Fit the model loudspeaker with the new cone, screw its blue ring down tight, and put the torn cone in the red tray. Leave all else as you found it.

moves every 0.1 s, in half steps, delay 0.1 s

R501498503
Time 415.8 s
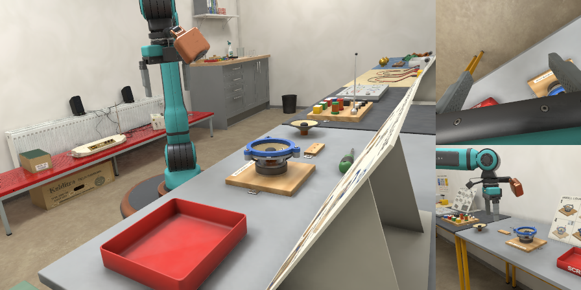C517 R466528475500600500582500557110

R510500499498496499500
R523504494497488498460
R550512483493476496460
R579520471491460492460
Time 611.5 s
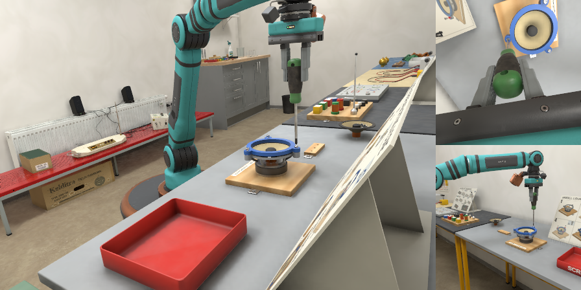C517 R546522437500600500408500540032

R498514503500400500500
R501510503502486501500
R501506503500570500500
R501504503500622500500
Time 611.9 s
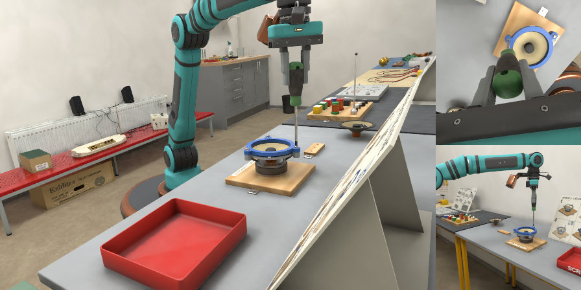C517 R546523437500600500400500498032

R501504503500638500500
R502504501500642500500
R500504500500642500500
R500504500500642500500
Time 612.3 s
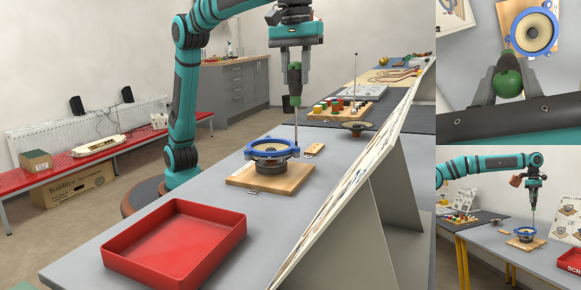C517 R546523437499600500427500568032

R499504502499642497500
R499504502498642499500
R499504502498644499500
R500504500500644500500
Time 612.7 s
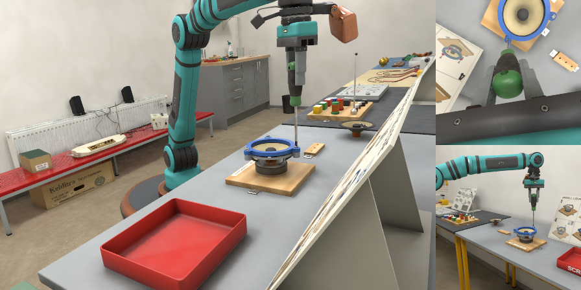C517 R546523437500600500499500600032

R500504500500642500500
R500504500500642500500
R499504502499642502500
R499504502499642502500
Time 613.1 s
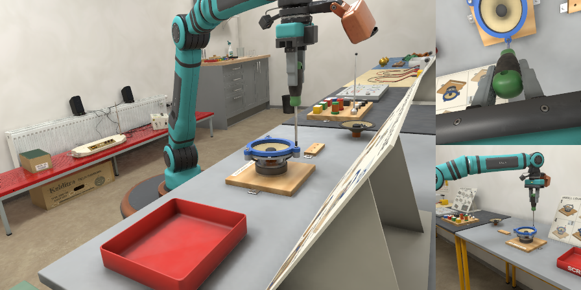C517 R546524436500600501572500569032

R499504502499642502500
R499504502499642502500
R499504502499644502500
R499504502499644502500
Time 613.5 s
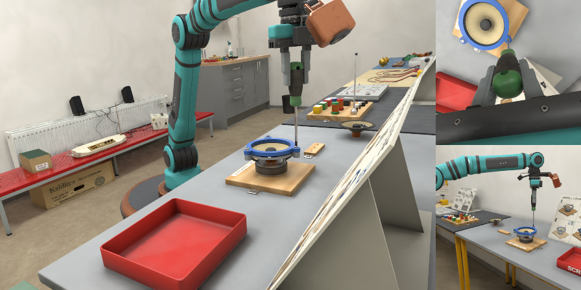C517 R546524436500600500600500505032

R499504502499642502500
R499504502499642502500
R498504503499642502500
R498504503500644500500
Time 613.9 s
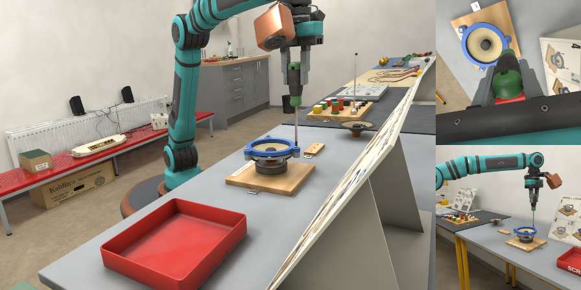C517 R546524436500600500565500424032

R499504502500616500500
R499504502502572501500
hold
hold
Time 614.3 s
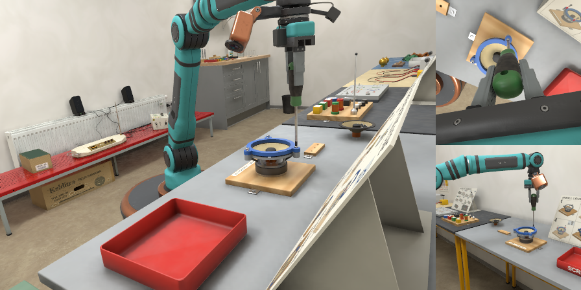C517 R546524436500600500511500401032

hold
hold
R499494502
R499486502499494502500
R499484502499456502500
